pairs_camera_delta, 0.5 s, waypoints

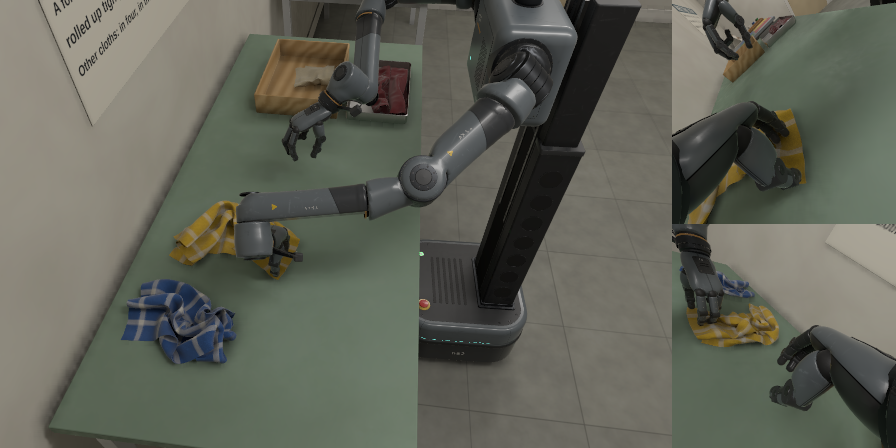R -84 -186 1316, -11 79 60, -95 9 -29, 34, tips 17 22 123, 26 72 125, 6 72 125, -13 40 67. L -139 87 1205, -1 66 75, -11 74 -66, 52, tips 17 -12 123, 27 -82 125, 6 -81 125, -13 -40 67. Base. Camera 963, 1 -68 -73

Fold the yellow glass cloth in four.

R: position x=+0 y=+0 z=+0 grip=+1 thumb thumb_x=+0 thumb_y=-1 thumb_z=+0 index index_x=+0 index_y=+0 index_z=+0 middle middle_x=+0 middle_y=+0 middle_z=+0 ring ring_x=+0 ring_y=+0 ring_z=+0 | L: position x=+1 y=+4 z=+5 rotation rx=-1.3 ry=+0.9 rz=+1.1 grip=-1 thumb thumb_x=+0 thumb_y=+0 thumb_z=+0 index index_x=+0 index_y=+1 index_z=-1 middle middle_x=+0 middle_y=+0 middle_z=+0 ring ring_x=+0 ring_y=+0 ring_z=+0 | base forward=+0 left=+0 turn_left=+0.0
